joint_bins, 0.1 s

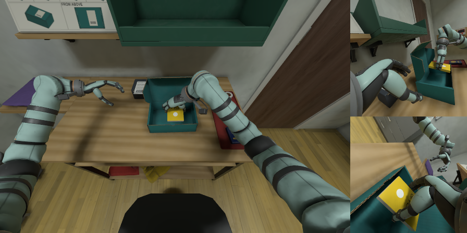R joints 56 21 -28 98 89 -102 -9, 517 2 894, 27 0 -96, -3 100 -1, 70, tips 13 -3 105, 17 79 105, 3 79 105. L joints 37 49 1 86 133 -89 7, 538 256 958, -14 -66 -73, -74 57 -37, 59, tips 13 -4 105, 18 -75 105, 3 -75 105. Torso joints 201. Base. Head 0 43. Camera 168 1 1313, 60 0 -80, 0 -100 0

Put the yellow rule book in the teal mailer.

129 121 125 119 119 135 123 175 128 128 128 128 128 128 128 128 128 128 128 128 128 128 128 128 185 128 128 128 128 128 128 128 128 128 128 128 128 128 128 128
